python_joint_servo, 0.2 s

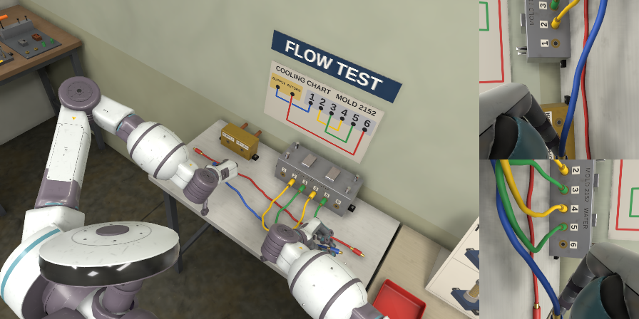R joints 151 60 -115 137 34 -92 37, 675 -316 87, 32 -75 -58, 92 39 1, 1, tips 21 42 153, 24 72 156, 9 56 79. L joints 152 41 -117 132 38 -92 48, 705 173 84, 42 70 -58, -87 49 -3, 1, tips 21 -43 153, 24 -73 155, 9 -56 79. Torso joints 289. Base. Camera 25 -362 1080, 57 37 -74, 60 -80 7
right.servo_j([2.630, 1.053, -2.012, 2.390, 0.599, -1.597, 0.646])
right.gripper.move(0.001)
right.move_thumb(0.021, 0.042, 0.153)
right.move_index(0.024, 0.072, 0.156)
right.move_middle(0.009, 0.056, 0.079)
left.servo_j([2.647, 0.714, -2.038, 2.312, 0.655, -1.604, 0.831])
left.gripper.move(0.001)
left.move_thumb(0.021, -0.043, 0.153)
left.move_index(0.024, -0.073, 0.155)
left.move_middle(0.009, -0.056, 0.079)
torso.move(0.289)
base.move(0.000, 0.000, 0.000)

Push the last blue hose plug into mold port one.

right.servo_j([2.610, 1.120, -1.952, 2.405, 0.613, -1.435, 0.527])
right.gripper.move(0.000)
right.move_thumb(0.023, 0.064, 0.146)
right.move_index(0.028, 0.050, 0.148)
left.servo_j([2.615, 0.840, -1.964, 2.355, 0.634, -1.469, 0.701])
left.gripper.move(0.000)
left.move_thumb(0.023, -0.064, 0.146)
left.move_index(0.027, -0.053, 0.148)
left.move_middle(0.009, -0.055, 0.079)
